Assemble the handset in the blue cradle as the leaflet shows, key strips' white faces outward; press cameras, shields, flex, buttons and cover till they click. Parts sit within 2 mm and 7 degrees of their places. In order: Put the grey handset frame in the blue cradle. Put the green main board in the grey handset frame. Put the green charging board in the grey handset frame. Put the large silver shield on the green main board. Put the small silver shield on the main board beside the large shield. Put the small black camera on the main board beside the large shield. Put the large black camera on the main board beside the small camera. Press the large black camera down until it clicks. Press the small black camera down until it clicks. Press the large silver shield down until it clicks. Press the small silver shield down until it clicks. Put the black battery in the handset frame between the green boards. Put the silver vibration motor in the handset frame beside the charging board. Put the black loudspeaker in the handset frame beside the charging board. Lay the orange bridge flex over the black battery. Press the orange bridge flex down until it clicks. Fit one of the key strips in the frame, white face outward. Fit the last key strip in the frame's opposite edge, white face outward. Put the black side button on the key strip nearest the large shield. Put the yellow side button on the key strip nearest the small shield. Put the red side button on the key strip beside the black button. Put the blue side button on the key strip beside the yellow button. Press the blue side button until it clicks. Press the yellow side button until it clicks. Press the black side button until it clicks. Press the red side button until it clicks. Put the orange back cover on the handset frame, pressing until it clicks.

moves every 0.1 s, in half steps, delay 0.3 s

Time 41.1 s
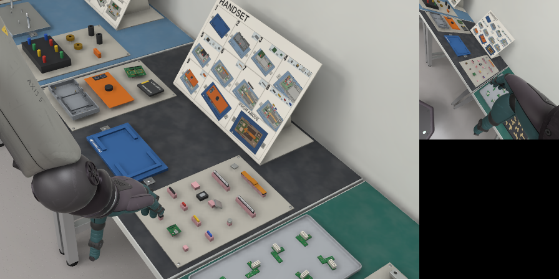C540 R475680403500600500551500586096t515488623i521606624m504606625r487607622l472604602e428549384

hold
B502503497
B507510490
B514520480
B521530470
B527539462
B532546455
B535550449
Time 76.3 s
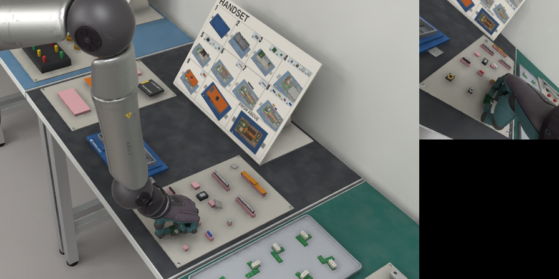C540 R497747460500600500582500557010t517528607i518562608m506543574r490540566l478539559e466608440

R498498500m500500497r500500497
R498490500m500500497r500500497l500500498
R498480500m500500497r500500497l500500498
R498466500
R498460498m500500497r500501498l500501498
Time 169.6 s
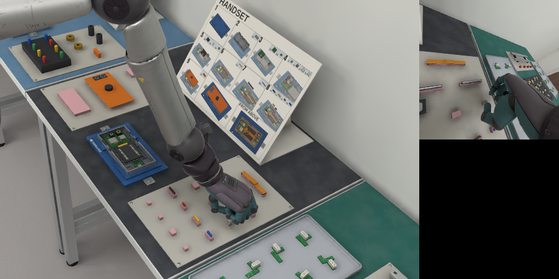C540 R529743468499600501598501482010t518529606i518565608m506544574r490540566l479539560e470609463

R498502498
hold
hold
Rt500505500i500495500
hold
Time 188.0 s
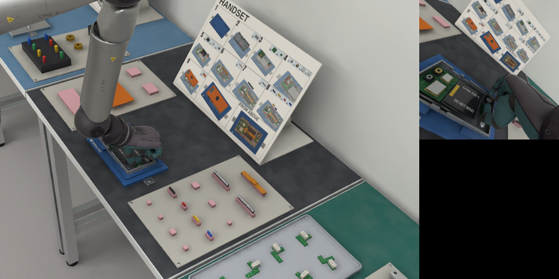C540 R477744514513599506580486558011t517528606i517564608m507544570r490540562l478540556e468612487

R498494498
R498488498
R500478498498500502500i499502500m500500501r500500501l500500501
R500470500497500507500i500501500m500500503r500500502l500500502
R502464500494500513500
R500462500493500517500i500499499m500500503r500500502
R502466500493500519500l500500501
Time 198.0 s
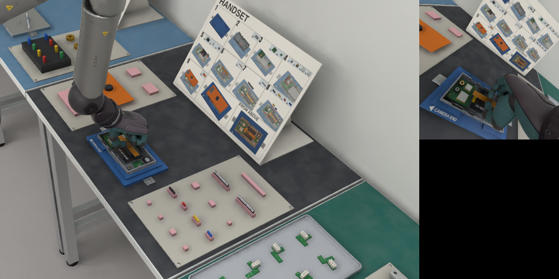C540 R465740522498600503583500556001t517534607i518556608m507543568r490541561l478540555e463603495

R500522498
R500514498
R500510498
hold
R500502498
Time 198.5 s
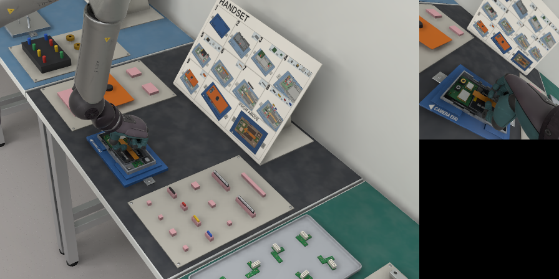C540 R466744522498600504582500557001t517534607i518556608m507543568r490541561l478540555e464607494

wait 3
R498498498500502500500
hold
hold
R498500498
hold
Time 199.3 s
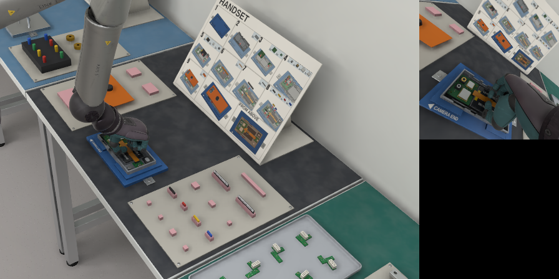C540 R466744522498600504582500557001t517534607i518556608m507543568r490541561l478540555e465608495

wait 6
Rt500501499i500498499
Rt500499500i500499500
Rt500498500i500502500
Rt500495500i499505500
Rt500497500
R500500498t500499500i499505500m500500502r500500502l500500501
Rr500499503l500500502
Rt500501500i500502499m500500504
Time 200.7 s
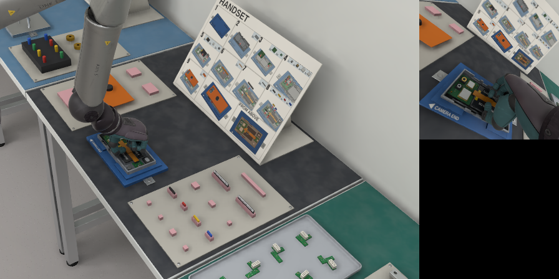C540 R465745521497600504583500556007t517530607i518560609m507543568r490541561l478540555e465608495

R500496498m500500504r500500502l500500502
R498492498r500500502
R498482498r500500502
R498468500498500498500l501499501
R498458500495500497500
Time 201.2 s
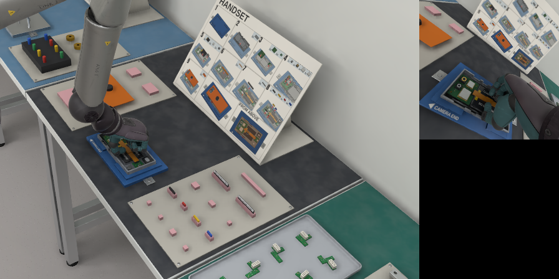C540 R465745521498600504583500556008t517531607i518564608m507543573r490540564l478540558e465608495

R498454500493500495500
R498462500
hold
hold
R498496498498500500500
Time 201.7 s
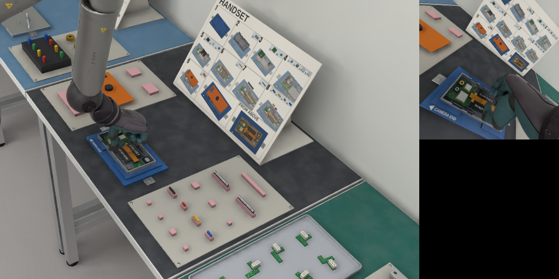C540 R465737522500600501583500556008t517531607i518564608m507543574r490540566l479539559e461600497

hold
hold
hold
hold
Rt512506502i499507505m499500505r500500501
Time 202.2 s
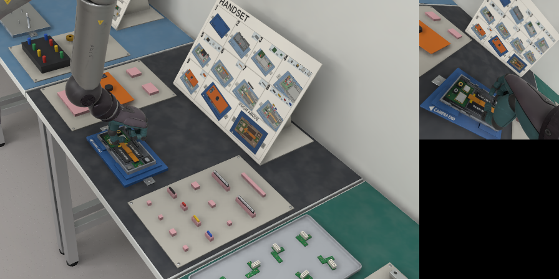C540 R465736522500600500583500556008t517531607i518564608m507543574r490540566l479539559e460598498

Rt535522499i497536510m498510532r500500517l501498505
Rt545539489i503561501m496553551r497527548l497507529
Rt534551475i509564485m498597529r492579545l487540544
Rt507552468i509538484m500596493r493597513l478576523
Rt489537475i506514490r496573483l484573495
Rt491517487i503506494m501510492r500525487l494536487
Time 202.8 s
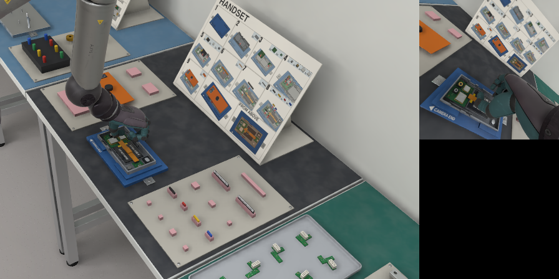C540 R465736522500600500583500556021t560559603i517614616m503574622r488552605l480541580e460598498

Rt494501501i498493507m500491507r501503498l500511492
Rt497486510i492463524m499458519r501474515l501496503
Rt489472514i491430527m500415501r504431511l507461514
Rt479460508i495426514m502411464r506410475l515428495
Rt469456497i500447500m503445449r506435450l516433467
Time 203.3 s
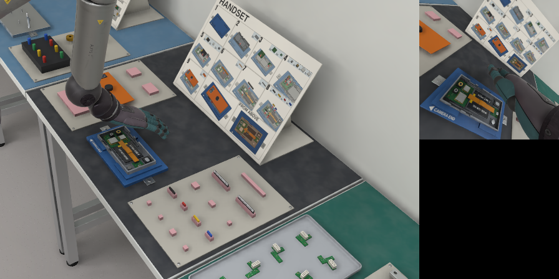C540 R465736522500600500583500556022t558601576i524635606m504641613r483637606l459617590e460598498

Rt477469496r503474457l504465458
Rt488485496i500491498r501496483l505493474
Rt495495498i500495499r500499493l503500492
R500500498502500498500t497497497r500500496l501500497
R499500496505500493500t498498499i500498499
